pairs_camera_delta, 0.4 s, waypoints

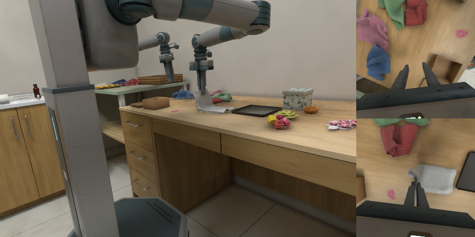R 128 -139 1138, 6 96 26, 66 15 -73, 7. L -45 -253 1385, 19 93 31, -34 36 -87, 47. Base. Camera 962, -9 -97 -23

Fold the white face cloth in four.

R: position x=+38 y=+2 z=-47 rotation rx=+8.5 ry=-2.5 rz=+7.0 grip=-1 | L: position x=+0 y=+0 z=+0 | base forward=+0 left=+0 turn_left=+0.0
